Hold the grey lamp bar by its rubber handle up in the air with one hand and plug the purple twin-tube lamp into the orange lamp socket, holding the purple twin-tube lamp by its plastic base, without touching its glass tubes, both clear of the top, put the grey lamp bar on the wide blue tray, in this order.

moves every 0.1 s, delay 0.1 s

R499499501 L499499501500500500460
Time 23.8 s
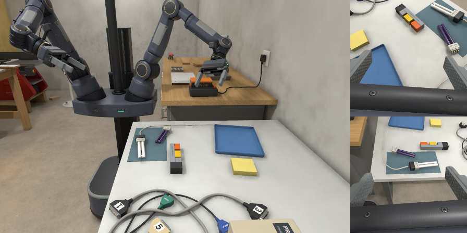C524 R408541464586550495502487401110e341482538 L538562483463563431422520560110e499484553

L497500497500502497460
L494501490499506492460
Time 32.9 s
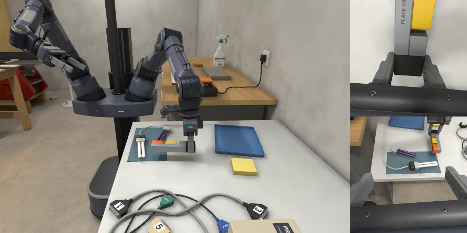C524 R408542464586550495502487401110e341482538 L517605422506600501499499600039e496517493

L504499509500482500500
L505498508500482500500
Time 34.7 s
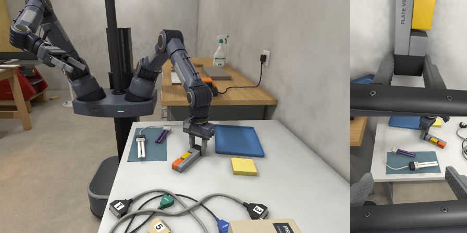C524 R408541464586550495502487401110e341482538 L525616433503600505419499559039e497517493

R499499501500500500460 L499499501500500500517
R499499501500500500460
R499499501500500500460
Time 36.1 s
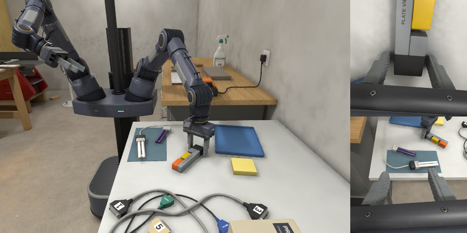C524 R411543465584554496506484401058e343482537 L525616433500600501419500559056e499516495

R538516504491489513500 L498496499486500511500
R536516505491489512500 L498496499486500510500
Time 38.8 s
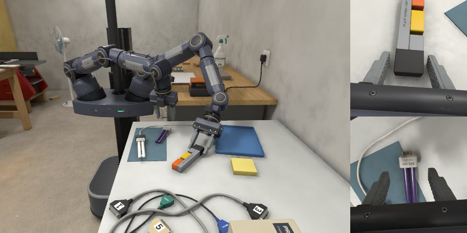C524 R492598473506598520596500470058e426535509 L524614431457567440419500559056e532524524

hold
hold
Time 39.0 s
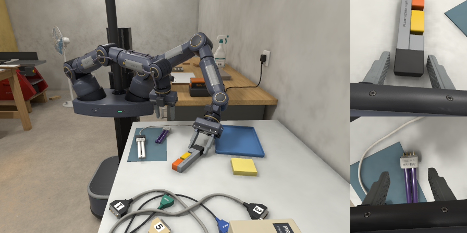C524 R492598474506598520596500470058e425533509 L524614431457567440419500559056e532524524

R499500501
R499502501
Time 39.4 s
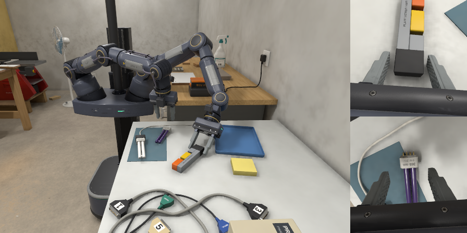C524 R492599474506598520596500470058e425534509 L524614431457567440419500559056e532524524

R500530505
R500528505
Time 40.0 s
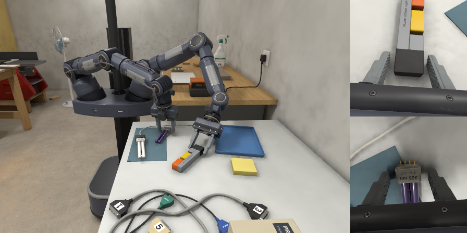C524 R493615476506598520596500470058e427538509 L524614431457567440419500559056e532524524

hold
hold
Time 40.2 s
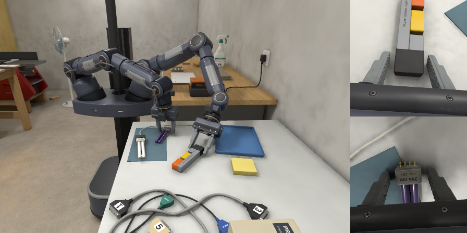C524 R493615476506598520596500470058e427539509 L524614431457567440419500559056e532523524

R499498501500500500460 L499499501500500500460
R499499501500500500460 L499499501500500500460
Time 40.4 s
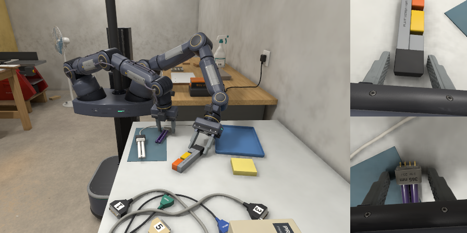C524 R493615476506598520596500471058e427539509 L524614431457567440419500559056e532523524

R499499501500500500460 L499499501499500500460
R499499501 L499498500499500500460
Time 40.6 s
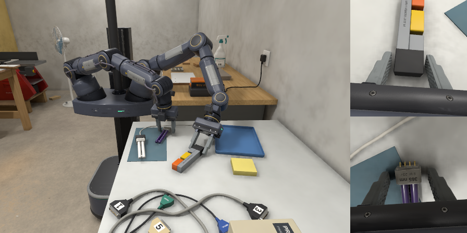C524 R493615476506598520596500471058e427539509 L524614431456567440419500559043e532524524

L499499501500500500460
R499499501500500500460
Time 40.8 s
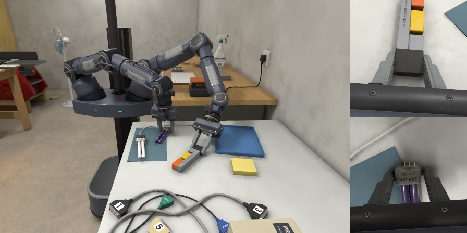C524 R493615476506598520596500471039e427539509 L524614431456567440419500559039e532524524

R499499501500500500490
R499499501500500500490
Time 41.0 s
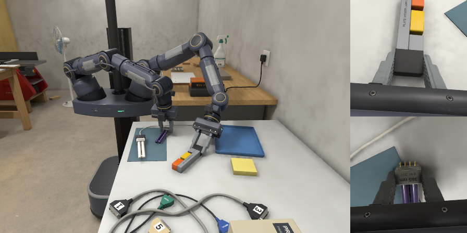C524 R493615476506598520596500471036e427539509 L524614431456567440419500559039e532524524

R498496501500500500490 L499498501
R496482503500501500500 L499492501
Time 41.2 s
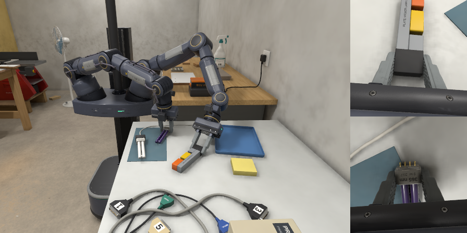C524 R493615476506598520596500471036e427539509 L524614431456567440419500559039e532524524

R495468503500503499500 L499486501
R495469499500508500500 L498481501
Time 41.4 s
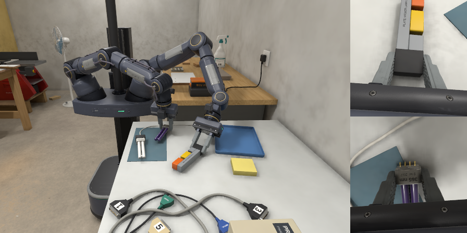C524 R492610476506598520595500469036e426537509 L524613431457567440419500559039e531523524

R495478494500514501500 L498478501
R494488493500517500500 L497478504
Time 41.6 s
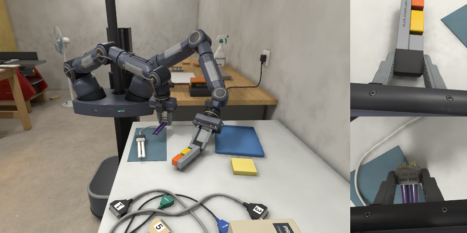C524 R491604475507598520593500462036e425532510 L524609431457567440419500559039e530520525

R492492494500518500500 L496478508
R492494495500518500500 L493481512
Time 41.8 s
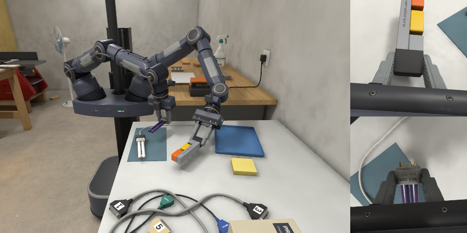C524 R490602473510598519587501450036e423529509 L523604432457567440419500559039e529517526

R492495495500518500500 L490484516
R492495495500517501500 L488488518
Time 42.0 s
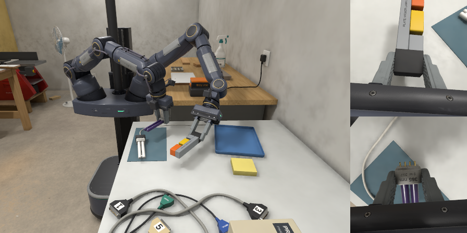C524 R489601472513598517579501439036e422526509 L522601435457567440419500559039e527513528

R491494494500518501500 L488490520
R492494494500518500500 L488492520
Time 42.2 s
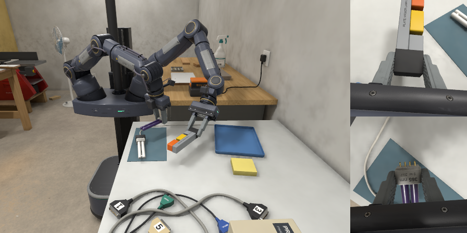C524 R487600471514598516570502429036e420523510 L519598439457567440419500558039e526510531

R492494494500518500500 L487492520
R491495495500517501500 L487493520
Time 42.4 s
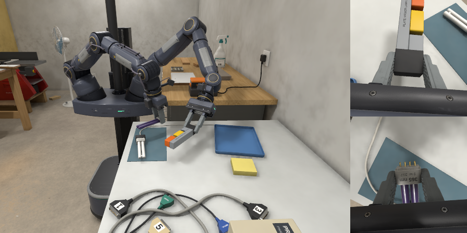C524 R485599469516598514559502420036e419520510 L517597443457567440419500558039e524506535

R491494495499517501500 L487493520
R491494494499518500500 L487493520
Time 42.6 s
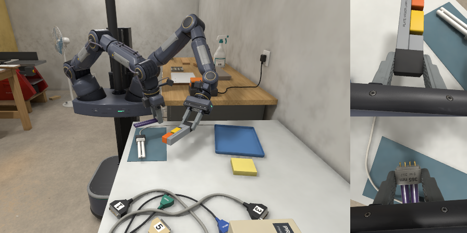C524 R484598468517598512548502413036e418518511 L514596447457567440419500558039e523504538

R492494494500518500500 L488493520500499500500
R492495494500518500500 L487493520
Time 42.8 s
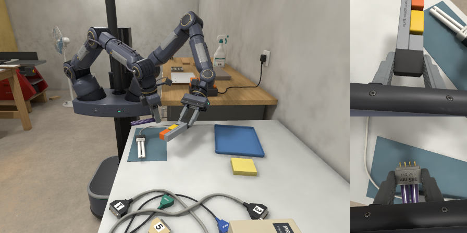C524 R482597466518598509536502407036e417516512 L511594451457567440419500558039e521501541

R492494495500518500500 L487493520
R491494495500518501500 L488493519
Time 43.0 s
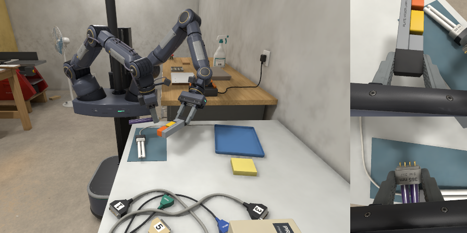C524 R481596465519598506523502403036e416514513 L509593456458567440418500558039e519498544

R491494494500517501500 L489493517
R491494493500517500500 L490494516
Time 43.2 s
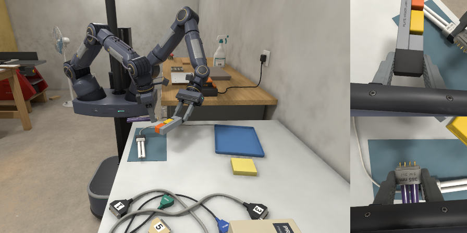C524 R479595464519598504510502400036e415512514 L506592459457567440418500558039e516495546

R491495494500518500500 L490494515
R491494495500518500500 L492495514
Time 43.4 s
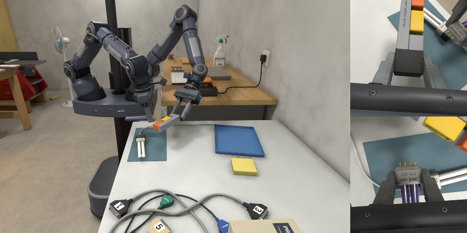C524 R477594462519598502496503400036e415511515 L504591463457567440418500558039e514493548

R491494495500518501500 L492495513
R491495494500517501500e504499508 L492496512
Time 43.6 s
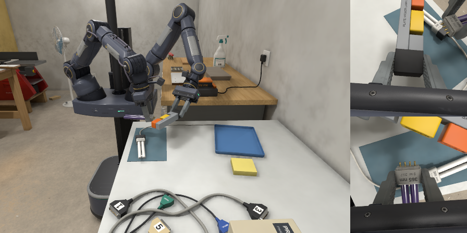C524 R475593460519598499482503402036e415509516 L503590466457567440418500558039e511491550

R491495494500517500500 L494496509
R491494495500517500500 L496497506
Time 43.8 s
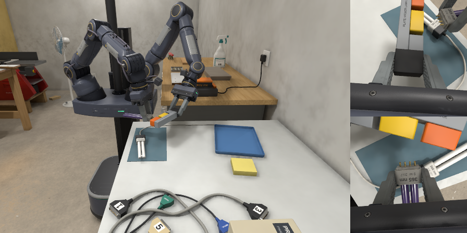C524 R473592459518598497470503405036e415509518 L501589468457567440418500558039e509490551

R492494494500517501500
R495495493500516501500
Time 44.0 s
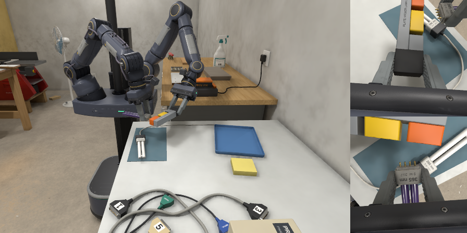C524 R472591458518598495457503410036e415508519 L501589469457567440418500558039e508489552

R499496493500513500500
R506497491500508500500
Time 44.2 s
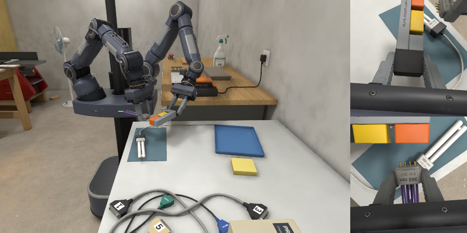C524 R471590456516598493447503415036e416508520 L501589469457567440418500558039e508489552

R511499490
R508500494
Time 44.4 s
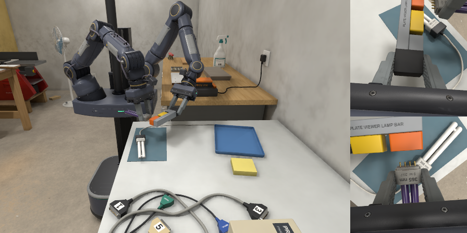C524 R473590454516598492443503418036e417510519 L501589469457567440418500558039e508489552

hold
R499498501
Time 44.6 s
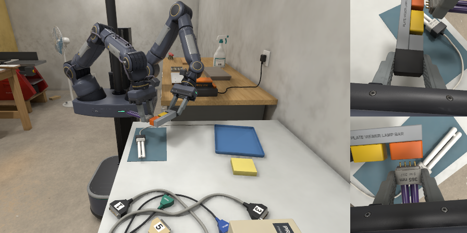C524 R475590452516598492443503418036e419513517 L501589468457567440418500558039e508489552

hold
hold
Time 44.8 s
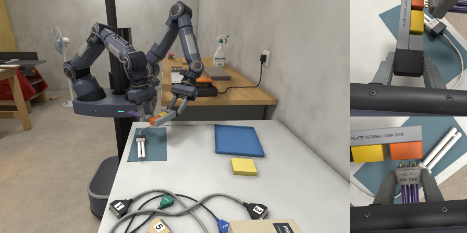C524 R475590452516598492443503418036e419513518 L501589469457567440418500558039e508489552

R500499500499501500500
R501499499498501500500
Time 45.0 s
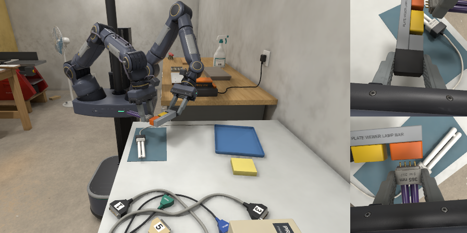C524 R475590452516598492443503418036e419513518 L501589469457567440418500558039e508489552

R501499499
R501499499
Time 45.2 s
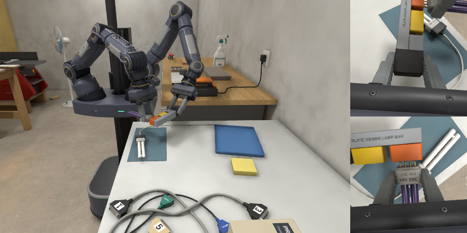C524 R475590452516598490442501418036e419513518 L501589469457567440418500558039e508489552

R501499499
hold
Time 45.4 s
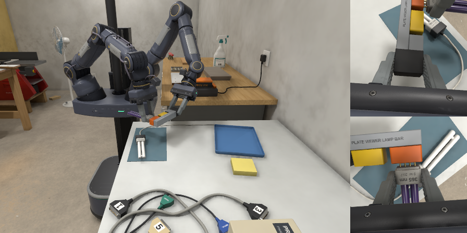C524 R476590451516598490442501418036e419514518 L501589469457567440418500558039e508489552

R501499500 L498499502500501500500
L497499502500502500500
